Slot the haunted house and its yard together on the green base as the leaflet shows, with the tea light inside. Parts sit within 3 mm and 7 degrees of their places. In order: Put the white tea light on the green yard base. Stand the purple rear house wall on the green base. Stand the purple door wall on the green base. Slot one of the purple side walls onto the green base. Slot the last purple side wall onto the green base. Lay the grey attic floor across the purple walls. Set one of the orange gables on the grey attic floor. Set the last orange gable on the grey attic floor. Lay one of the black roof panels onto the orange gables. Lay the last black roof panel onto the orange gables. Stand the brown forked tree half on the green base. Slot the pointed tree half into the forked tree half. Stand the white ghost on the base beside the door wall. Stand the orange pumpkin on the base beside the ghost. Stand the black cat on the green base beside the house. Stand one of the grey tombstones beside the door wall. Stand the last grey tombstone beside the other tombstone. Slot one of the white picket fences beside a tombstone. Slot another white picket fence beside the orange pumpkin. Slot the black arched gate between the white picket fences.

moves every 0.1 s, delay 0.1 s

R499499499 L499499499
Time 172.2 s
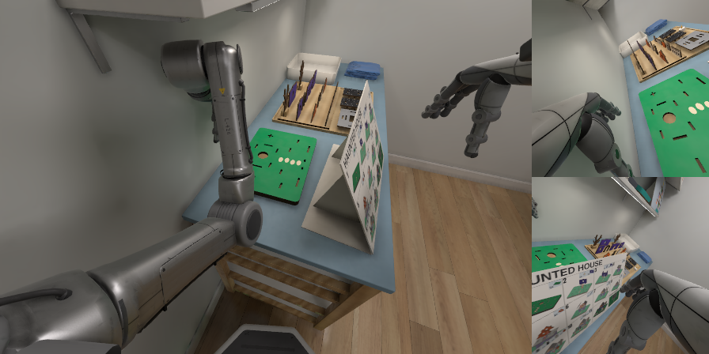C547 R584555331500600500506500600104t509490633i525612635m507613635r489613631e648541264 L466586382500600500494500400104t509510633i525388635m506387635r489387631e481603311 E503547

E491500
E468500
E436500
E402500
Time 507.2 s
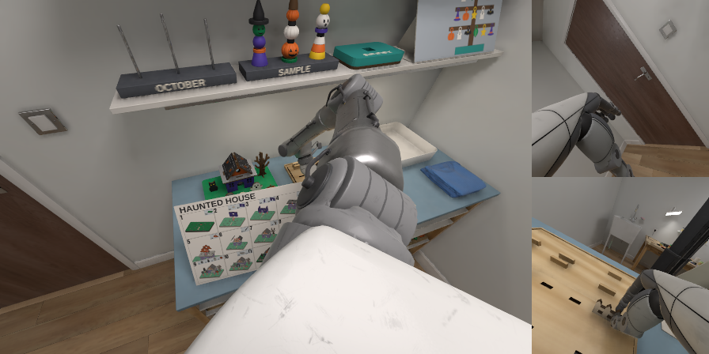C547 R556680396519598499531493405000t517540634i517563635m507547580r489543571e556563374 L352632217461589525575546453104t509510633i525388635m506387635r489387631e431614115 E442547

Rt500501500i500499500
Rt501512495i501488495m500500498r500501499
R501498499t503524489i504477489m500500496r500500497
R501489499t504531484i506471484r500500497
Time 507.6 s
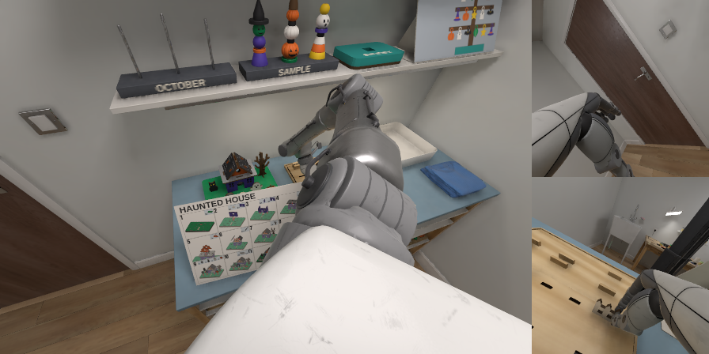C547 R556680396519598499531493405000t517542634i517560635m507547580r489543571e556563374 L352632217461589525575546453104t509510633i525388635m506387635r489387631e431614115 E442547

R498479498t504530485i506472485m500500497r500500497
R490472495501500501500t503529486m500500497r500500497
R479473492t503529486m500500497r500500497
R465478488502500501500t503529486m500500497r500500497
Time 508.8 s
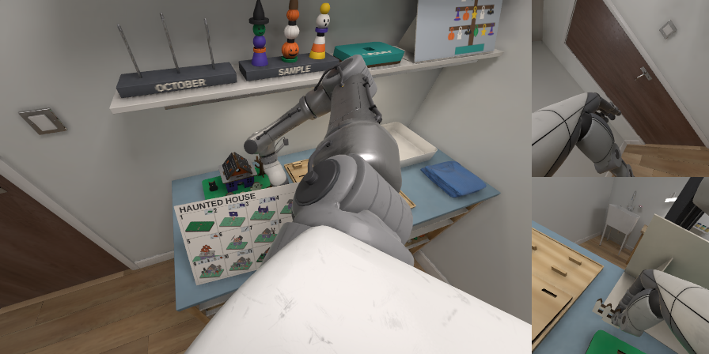C547 R514666384515598510532505405000t517543634i518559635m507548568r489545561e549554377 L352632217461589525575546453104t509510633i525388635m506387635r489387631e431614115 E442547

R447501485504500502500t503529486
R447501485504500502500t503529486
R447502485504500502500t503529486
R447502486504500502500t503529486
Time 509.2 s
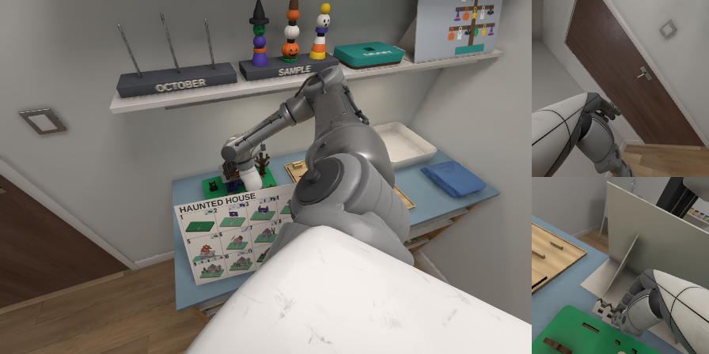C547 R491667377514598516532511406000t517543634i518559635m507548568r488547560e538561379 L353632217461589524575546453104t509510633i525388635m506387635r489387631e431614115 E442547

R449503486503500502500t503529486e461514501
R451504487503500502500t503529486e461514499
R455505489t503529486
R467509491t503529486
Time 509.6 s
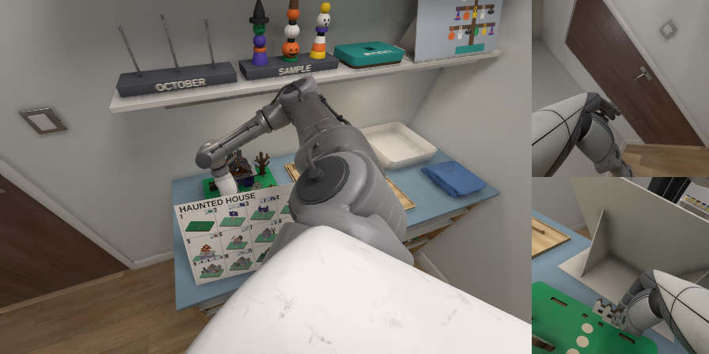C547 R469668372512597521532516407000t517543634i518559635m507548568r488547560e522567379 L353632217461589524575546453104t509510633i525388635m506387635r489387631e431613114 E442547

R480512494t503529486
R492510498t503529486
R499506499t503529486
Rt503529486
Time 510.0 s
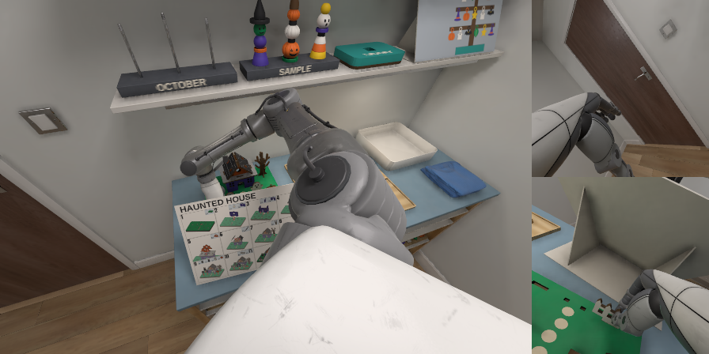C547 R459673370512597521532517407000t517543634i518559635m507548568r488547560e513573377 L353632217461589525575546453104t509510633i525388635m506387635r489387631e432614114 E442547

R501501500t503529486
Rt503529486
Rt502529486
Rt502529486
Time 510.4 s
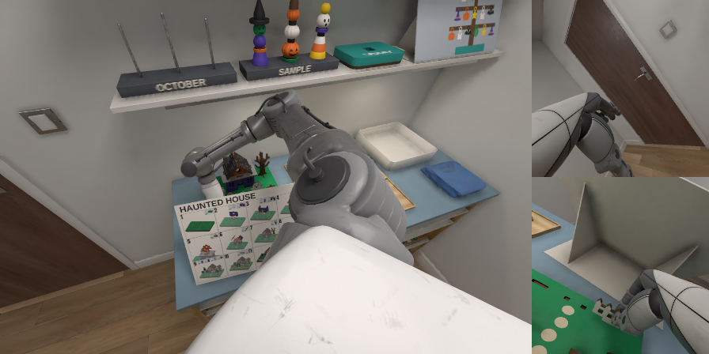C547 R458674370511597521532517407000t517543634i518559635m507548568r488547560e513574377 L353632217461589525575546453104t509510633i525388635m506387635r489387631e431614115 E442547

Rt502529486
Rt502529486
R501499499t502529486
Rt502529486
R502499500t502529486
Rt502529486
Rt502529486
Rt502529486
Rt502529486
R500502499t502529486
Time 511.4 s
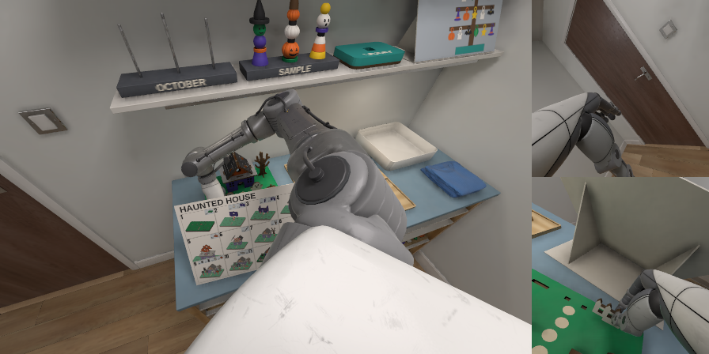C547 R459674370511597521532517407000t517543634i518559635m507548568r488547560e513574377 L353632217461589525575546453104t509510633i525388635m506387635r489387631e431613114 E442547

R499506498t502529486
R500508497t502529486i506471485
R501507496t502529486
R502504496t502529486
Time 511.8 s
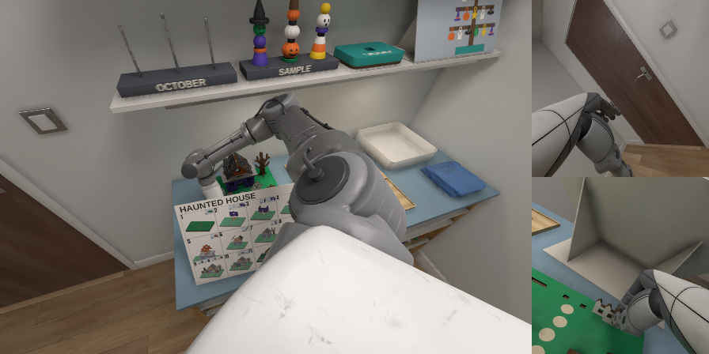C547 R458676369511597521532517407000t517543634i518559635m507548568r488547560e513575377 L353632217461589525575546453104t509510633i525388635m506387635r489387631e431614115 E442547

R502501496499499500500t502529486
R502500498496499499500t502529486
R501500500492500497500t502529486
R499500503490500496500t502529486
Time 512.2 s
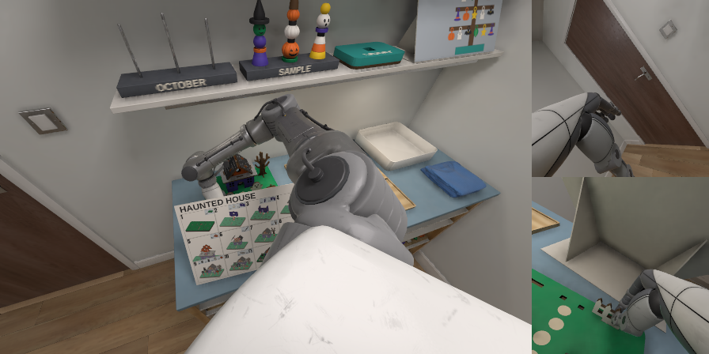C547 R459678368512597519532514407000t517543634i518559635m507548568r488547560e512576377 L353632217461589525575546453104t509510633i525388635m506387635r489387631e431614115 E442547

R499500504489500496500t502529486
R499501504491500497500t502529486
R499502504493500497500t502528486
R500502502495500498500t501528486
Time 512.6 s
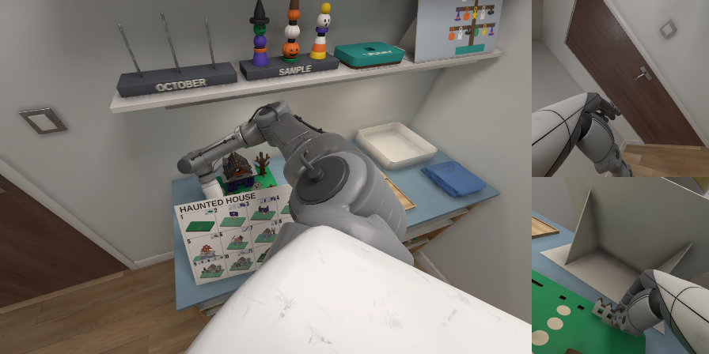C547 R458678369517599504533499405000t517544633i518559635m507548568r488547560e507580374 L353632217461589525575546453104t509510633i525388635m506387635r489387631e431614114 E442547

Rt501528486i506471484
R501500500t501528487
Rt501528487
Rt501528486
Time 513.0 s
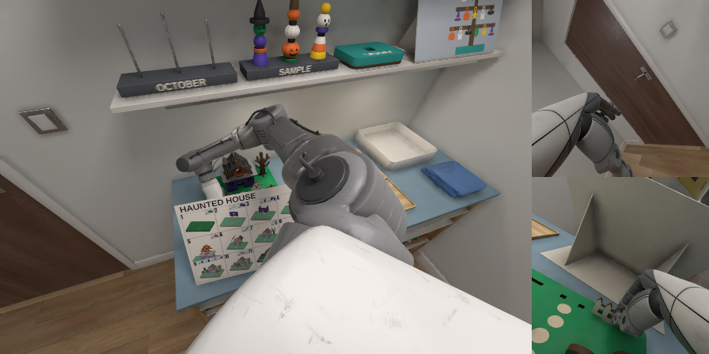C547 R458679370518598500533494406000t518544633i518559635m507548568r488547560e505582373 L353632217461589525575546453104t509510633i525388635m506387635r489387631e431613114 E442547

Rt501528486
Rt501528486
R500499501497500498500t501528487
R499500504492500496500t501528487
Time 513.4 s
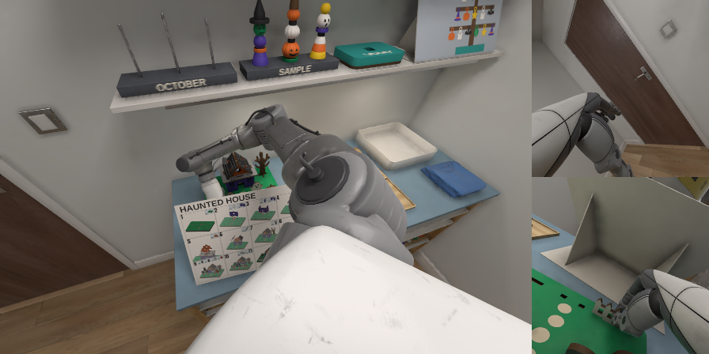C547 R458679370519598500533493406000t517544633i518559635m507548568r488547560e505582373 L353632217461589525575546453104t509510633i525388635m506387635r489387631e431613114 E442547

R498501504491501495500t501528487
R499502501495500497500t501528486
Rt501528486
R502500499t501529486
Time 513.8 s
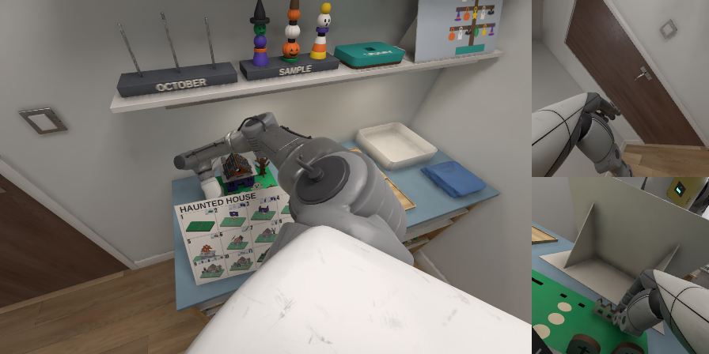C547 R458680371524597490532482407000t517543633i518559635m507548568r488547560e498586370 L353632217461589525575546453104t509510633i525388635m506387635r489387631e432613114 E442547

Rt501528487
Rt501528487
Rt501528487
Rt500515495i503485494
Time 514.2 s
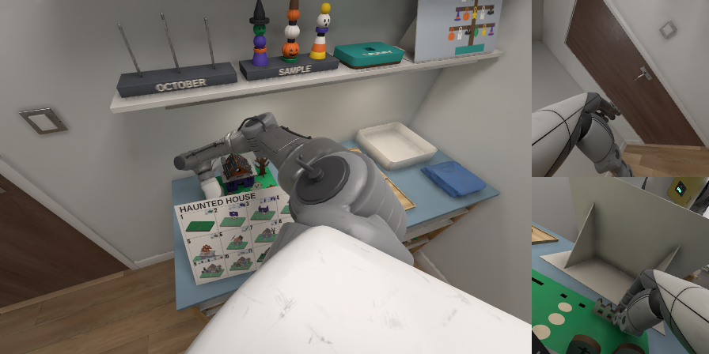C547 R458680371524597490532483407000t517543633i518559635m507548568r488547560e498586370 L353632217461589525575546453104t509510633i525388635m506387635r489387631e431613114 E442547

Rt500500499i500499500
R501498500t500499500i500501500
hold
Ri500500499
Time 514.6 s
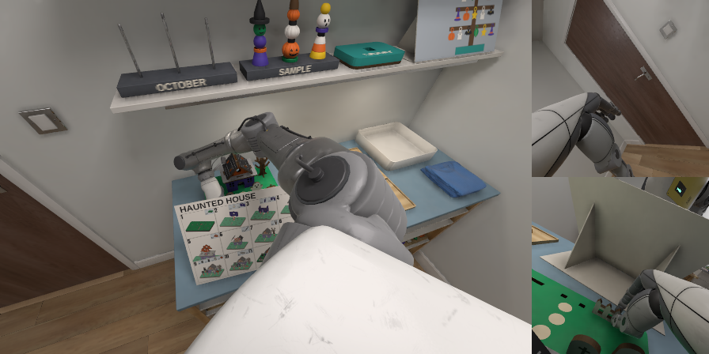C547 R458679371524597490532483407000t517541634i518561635m507548568r488547560e498586370 L353632217461589525575546453104t509510633i525388635m506387635r489387631e431613114 E442547

Rt500500499i500501500
Rt499496500i499505500m500500501
R501497499t499492500i499507500m500500502r500498505
R500490499m500499508r501497507
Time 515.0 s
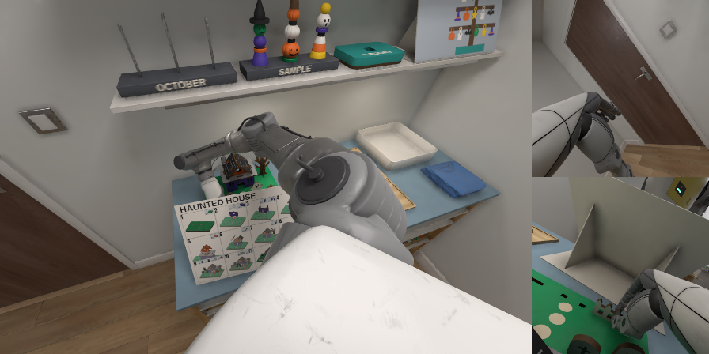C547 R458679371524597490532483407001t517539634i517564635m507548568r488547560e498586370 L353632217461589525575546453104t509510633i525388635m506387635r489387631e431613114 E442547

R499479500i499502500m500499505r501497507e503486506
R505472502t500499501m500497505r500499506e509480510
R515471504500501501500m499498504e520479512
R529476508499501502500r500500503e531480512
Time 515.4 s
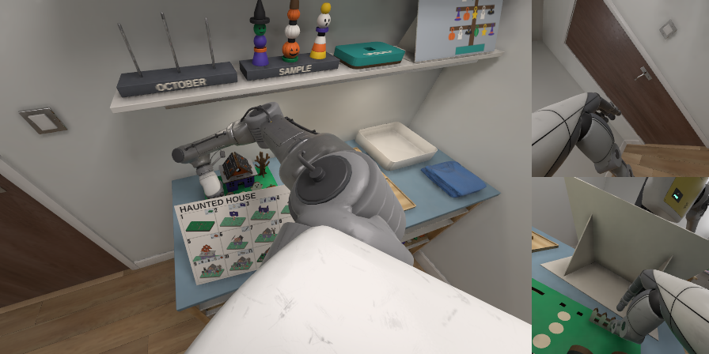C547 R459670372523597491532484407008t516533634i516568635m507546575r489544569e501580373 L353632217461589525575546453104t509510633i525388635m506387635r489387631e432613114 E442547

R543482512499501502500e539480511
R552489514500500503500m500501502e545481509
R555492514500500504500e547481506
R556494514500501504500e546483503
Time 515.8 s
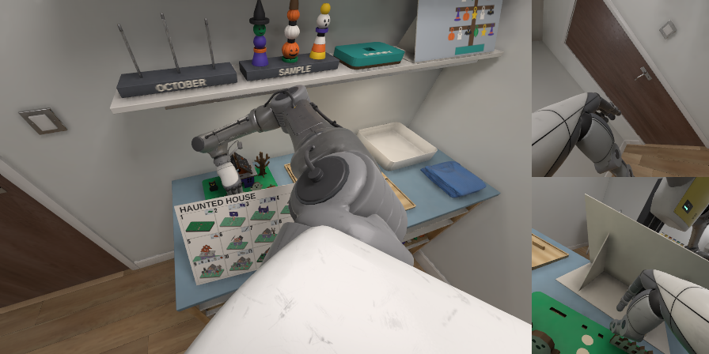C547 R477664377519598491532485406007t516533635i516568635m507545578r489544571e518571378 L353632217461589525575546453104t509510633i525388635m506387635r489387631e431614114 E442547

R556495514501501503500m500501501e541481501
R555496514501500504500m500501501
R555495514500500504500m500501501
R556495514500500504500m500501501
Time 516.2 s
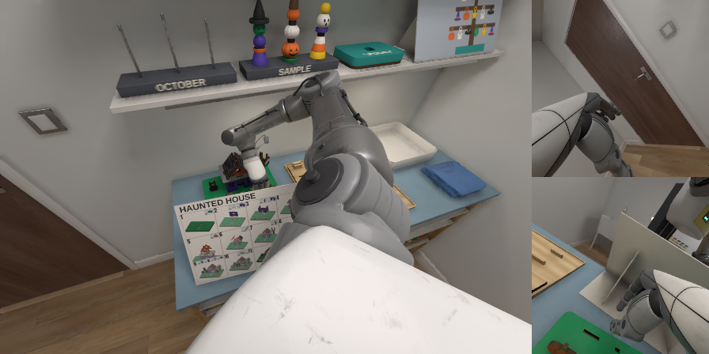C547 R500662383513599492532488406007t516533635i516568635m507546579r489544571e538562379 L353632217461589525575546453104t509510633i525388635m506387635r489387631e431613114 E442547

R555496514501500504500
R551496513501501504500
R543496510501501503500
R529496507
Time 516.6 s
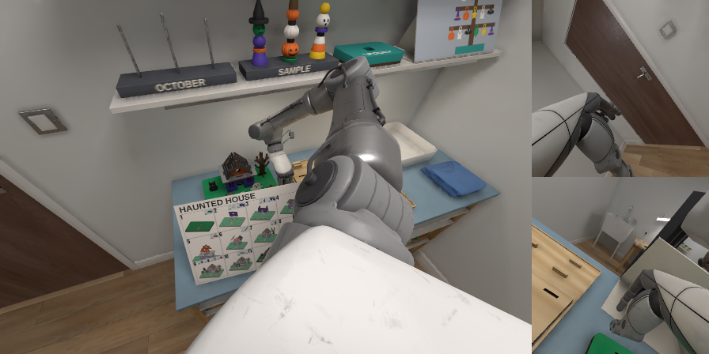C547 R522661389506600493532491406008t516533635i516568635m507547580r489544571e552554376 L352632217461589525575546453104t509510633i525388635m506387635r489387631e431614114 E442547

R513497503
R503499500500499500500
hold
R500499499500500500500
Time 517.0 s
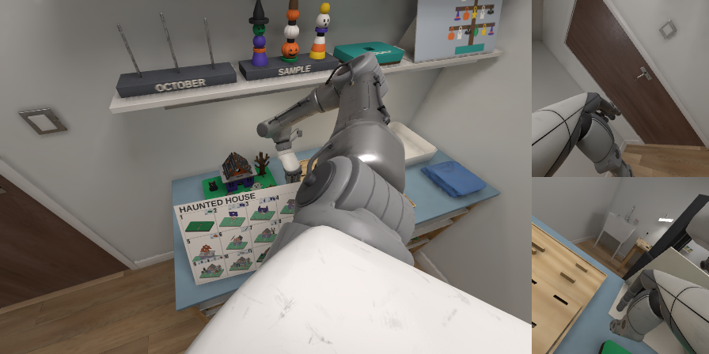C547 R527661391505600493533492406008t516533635i516568635m507547580r489544571e556552375 L352632217461589525575546453104t509510633i525388635m506387635r489387631e431614115 E442547

hold
B498498500
B493491500
B486482500
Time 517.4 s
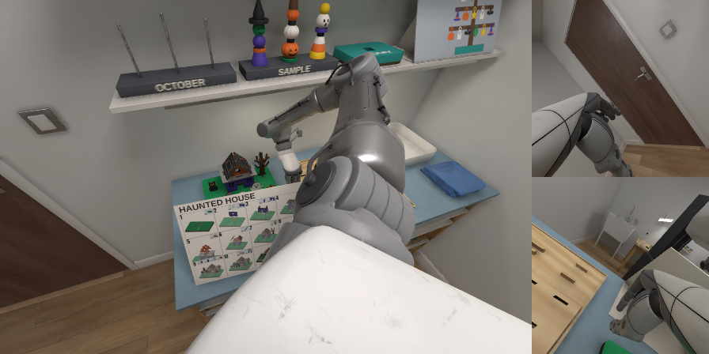C547 R528660391506600493532492406008t516533635i516568635m507547580r489544571e556552375 L353632217461589525575546453104t509510633i525388635m506387635r489387631e431614115 E442547

B478473499
B471465499
B466458499
B462454499
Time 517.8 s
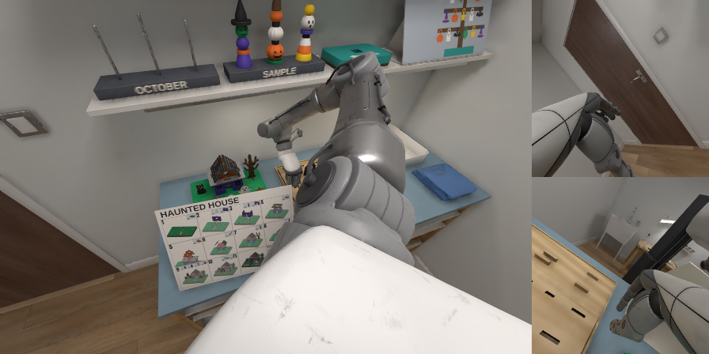C547 R528660391506600493533492406008t516533635i516568635m507547580r489544571e554551374 L353632217461589525575546453104t509510633i525388635m506387635r489387631e429613114 E442547

B460451499
B459449499
R500499499 B459449499
B460451499
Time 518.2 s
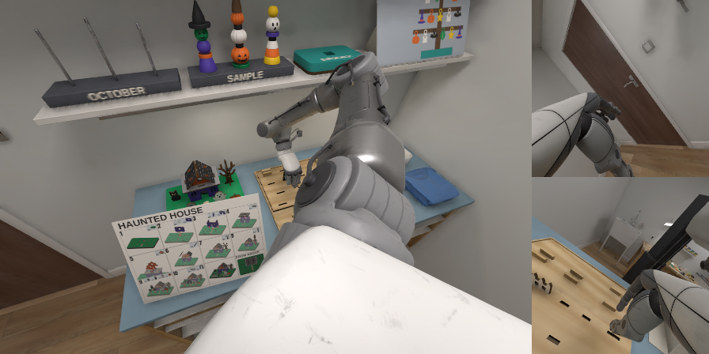C547 R527660391505600493533492406008t516533635i516568635m507547580r489544571e552552374 L352632217461589525575546453104t509510633i525388635m506387635r489387631e428614113 E442547

B464456499
B469462499
B475469499
B482478499
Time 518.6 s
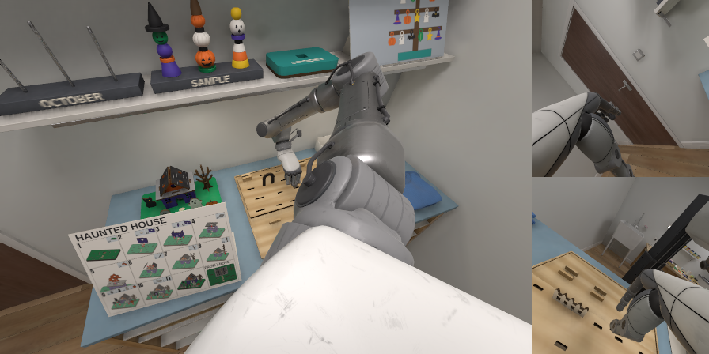C547 R526661391505600493533492406008t516533635i516568635m507547580r489544571e552552374 L352632216460589524575547453104t509510633i525388635m506387635r489387631e427614113 E442547

B489487500
hold
hold
hold
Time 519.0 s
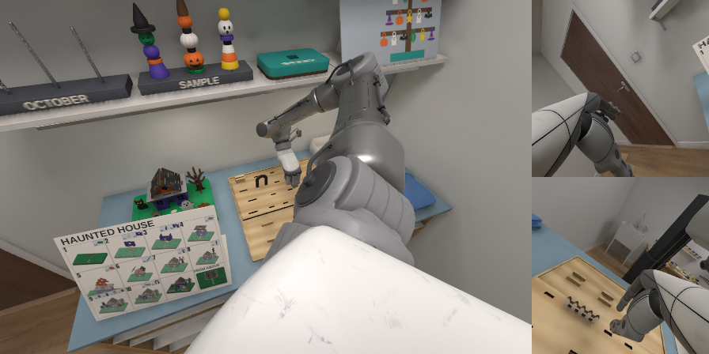C547 R526660391505600493533492406008t516533635i516568635m507547580r489544571e554551374 L352632216460589524575547453104t509510633i525388635m506387635r489387631e430613114 E442547

hold
hold
hold
hold
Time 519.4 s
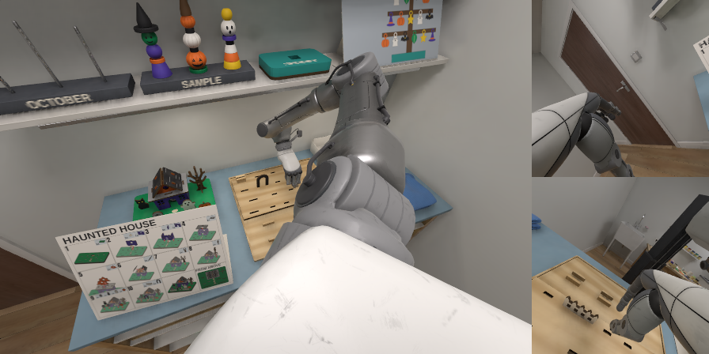C547 R527660391505600493532492406008t516533635i516568635m507547580r489544571e556552375 L353632217461589525575546453104t509510633i525388635m506387635r489387631e431614114 E442547

hold
hold
hold
R513501501
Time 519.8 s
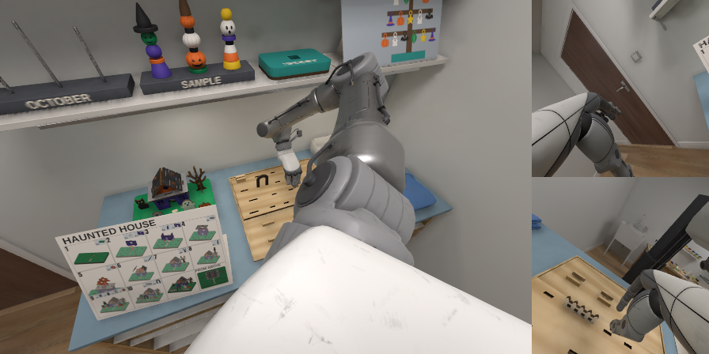C547 R527660391505600493533492406008t516533635i516568635m507547580r489544571e556552375 L352632217461589525575546453104t509510633i525388635m506387635r489387631e431614115 E442547

R526503503501500501500
R534507503501500502500
R534511501500499503500
R525515500
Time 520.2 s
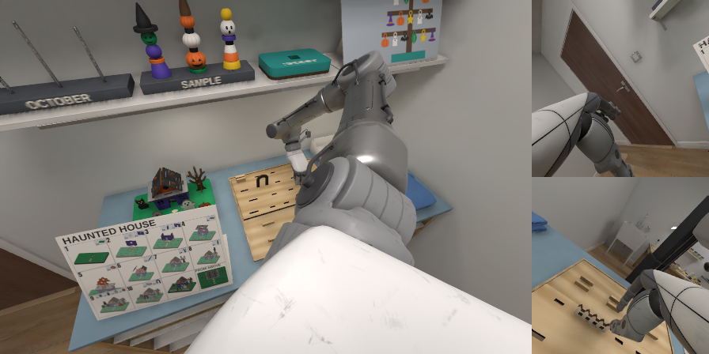C547 R538663392504600493533493406008t516533635i516568635m507547580r489544571e559551374 L352632217461589525575546453104t509510633i525388635m506387635r489387631e431614115 E442547

R514516500
R505512499501500500500
R501507498
R500502498
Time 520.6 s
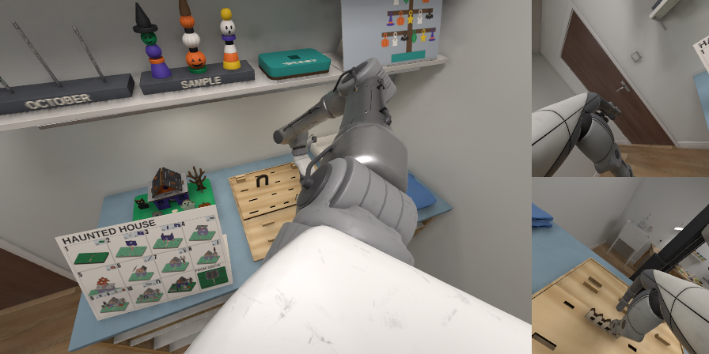C547 R543669393502600493533493406008t516533635i516568635m507547580r489544571e560554373 L352632217461589524575546453104t509510633i525388635m506387635r489387631e431614114 E442547

hold
R501499499
hold
hold
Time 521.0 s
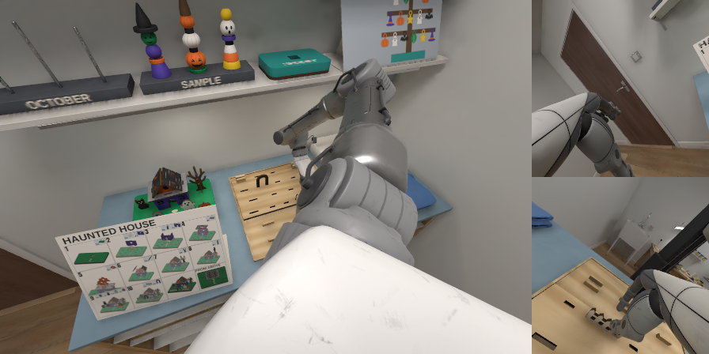C547 R543670393502600494533493406008t516533635i516568635m507547580r489544571e559555373 L352632217461589525575546453104t509510633i525388635m506387635r489387631e431614115 E442547

hold
hold
hold
R499498498
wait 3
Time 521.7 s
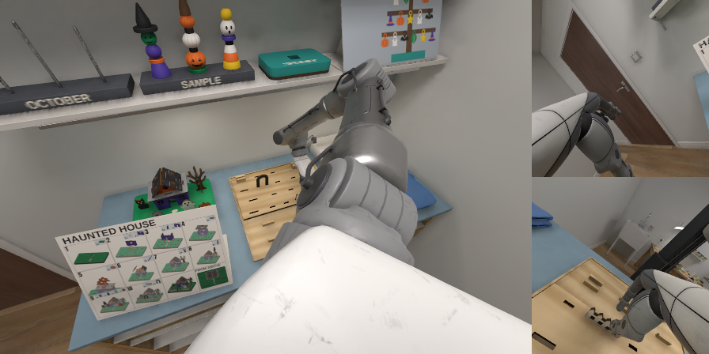C547 R543670392502600494533493406008t516533635i516568635m507547580r489544571e559554373 L352632217461589525575546453104t509510633i525388635m506387635r489387631e431614115 E442547

R500510499
R500521498
R500524498
R500519499
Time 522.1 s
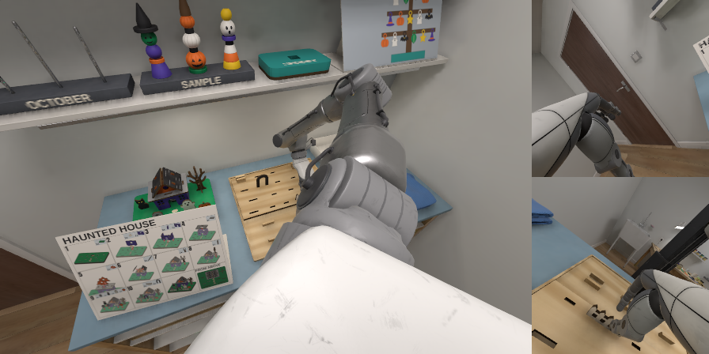C547 R543674392502600494533493406008t516533635i516568635m507547580r489544571e558558374 L352632217461589525575546453104t509510633i525388635m506387635r489387631e431614115 E442547

R500511499
hold
hold
R501498499500500500500
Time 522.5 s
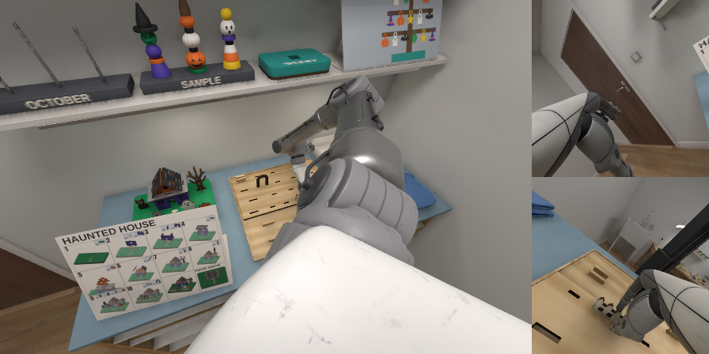C547 R543680392502600494533493406008t516533635i516568635m507547580r489544571e557563373 L352632217461589524575546453104t509510633i525388635m506387635r489387631e431614114 E442547

hold
R500499499
Rt501503500
Rt501506500i500497501
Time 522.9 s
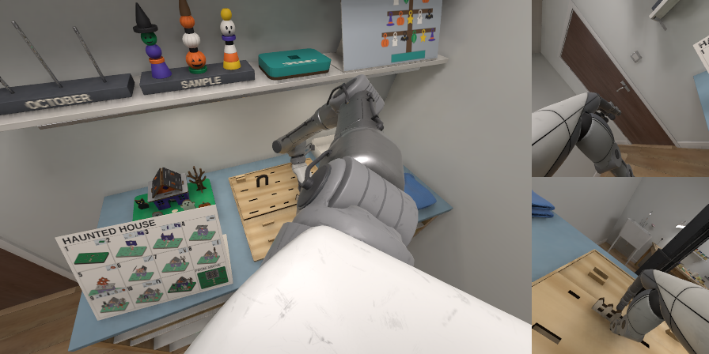C547 R543680392502600493533493406008t516534635i516568635m507547580r489544571e557563373 L352632217461589525575546453104t509510633i525388635m506387635r489387631e431614115 E442547

R500500498t501506500
Rt501505500i501495500
Rt501505500i501493500
Rt501505500i501494500
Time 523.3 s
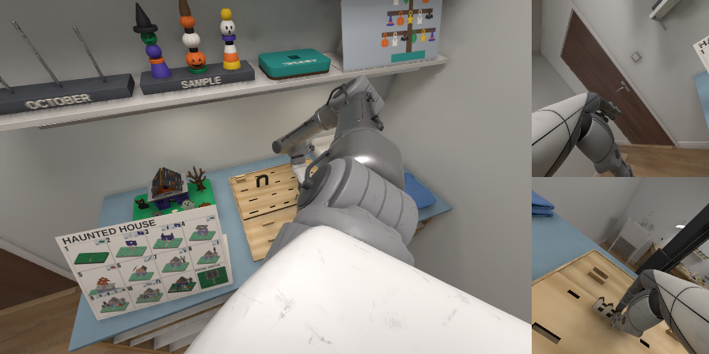C547 R543680392502600493533493406000t517540635i517564636m507547580r489544571e557564374 L352632217461589525575546453104t509510633i525388635m506387635r489387631e431614115 E442547

Rt501505500i501494500
Rt501507497i501492497
Rt502518492i503480491m500500497r500500497
Rt504529485i506470484
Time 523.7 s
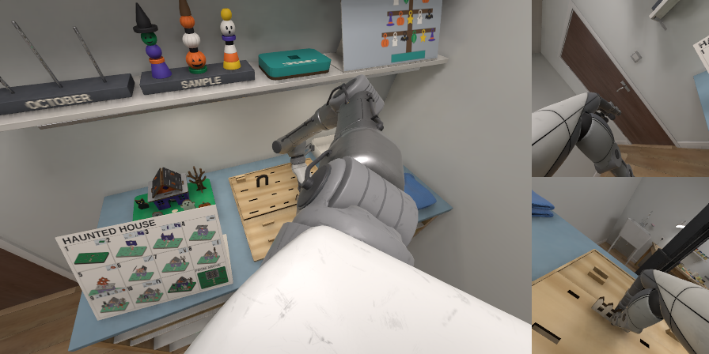C547 R543680392502600493533493406000t517542635i517560636m507547580r489544571e557564374 L352632217461589525575546453104t509510633i525388635m506387635r489387631e431614115 E442547

R501497499t504532484i507469483m500500496r500500497
R500488499t503531485i506470484m500500497r500500497
R498478498t503531485m500500497r500500497
R489474496t503531485m500500497r500500497e502480501
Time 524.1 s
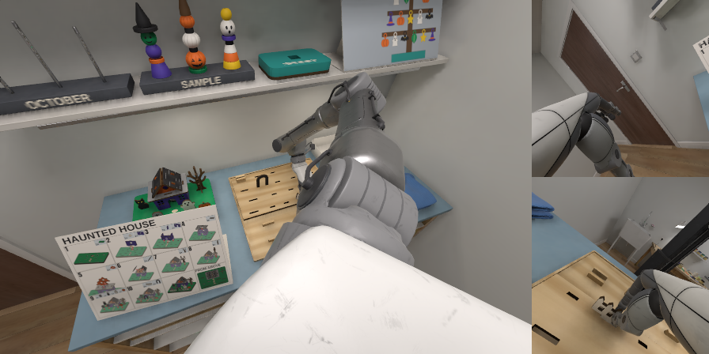C547 R542677392502600493533493406000t517543634i518559635m507547575r489544567e557562373 L352632217461589524575546453104t509510633i525388635m506387635r489387631e431614114 E442547

R477475492t504531485m500500497r500501497e498483502
R463482488501500500500t504531485m500500497r500501497e493489503
R453488485502500501500t504531485m500500497r500501497
R447494483502500501500t504531485m500500497
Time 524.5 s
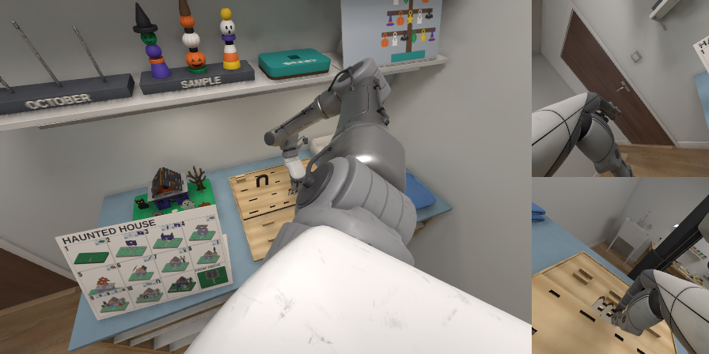C547 R530669389502600495534495406000t517543634i518559635m507547572r489545563e557555374 L352632217461589525575546453104t509510633i525388635m506387635r489387631e430614115 E442547

R447497483503500502500t504531485m500500497r500501498
R446498483504500502500t504531485m500501498
R446498482504500502500t504531485m500501498r500502499
R447499482504500502500t504531485
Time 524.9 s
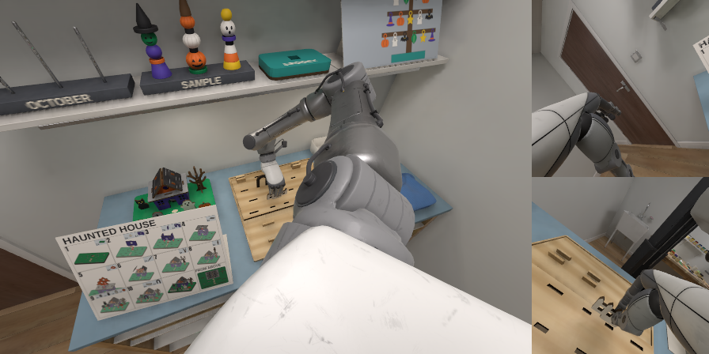C547 R507668382500600500534500406000t517543634i518559635m507548568r489546560e551557376 L352632217461589524575546453104t509510633i525388635m506387635r489387631e431614115 E442547

R447499483505500503500t504531485e476510505
R447499483505500503500t504531485e472511505
R447499482505500502500t504531485e469514504
R447500482505500502500t504531485e467515503
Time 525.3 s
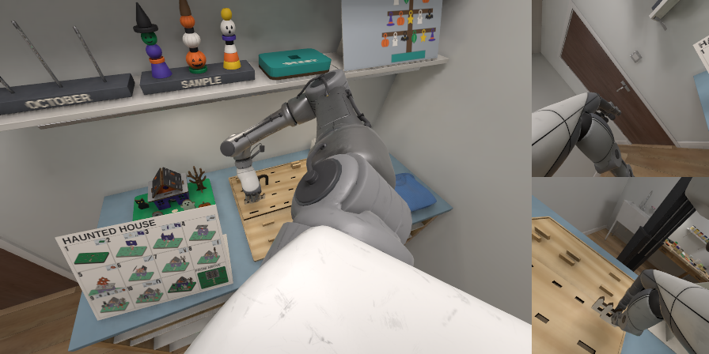C547 R484667376498600507534507406000t517543634i518559635m507549567r489547560e541562378 L353632217461589524575546453104t509510633i525388635m506387635r489387631e431614115 E442547

R446501482505499503500t504531485
R447501483504499503500t504531485
R447501483504500502500t504531485
R447501483505500502500t504531485
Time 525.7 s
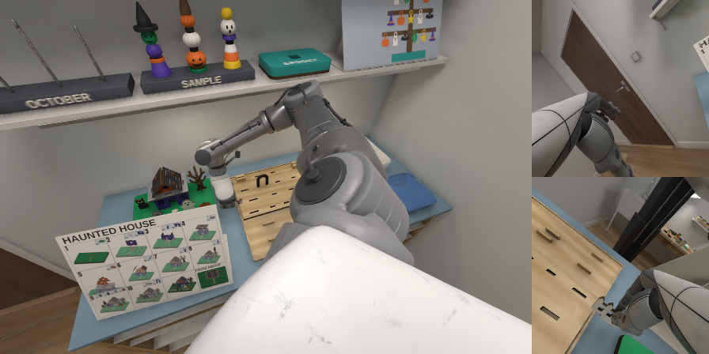C547 R461668369495599514534515407000t517543634i518559635m507549567r489547560e527568379 L353632217461589525575546453104t509510633i525388635m506387635r489387631e431613114 E442547

R447501483505500502500t504531485
R450502484504499502500t504531485
R455504485t504531485
R467508489502500502500t504531485
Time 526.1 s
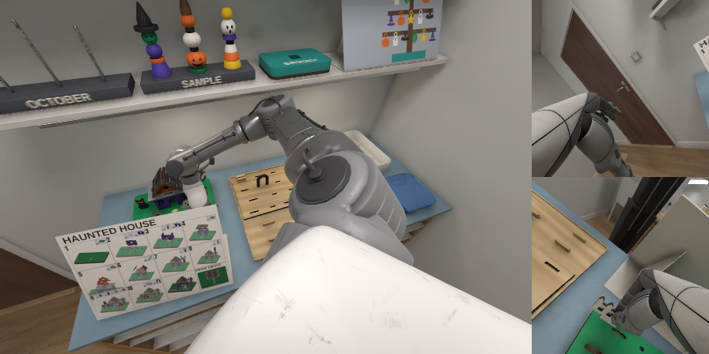C547 R438669362493598519535520408000t517543634i518559635m507549567r489547560e509575376 L353632217461589524575546453104t509510633i525388635m506387635r489387631e431613115 E442547

R480511493t504531485e478509492
R492509497501500501500t504531485
R499505499t504531485
R502503500t504531485
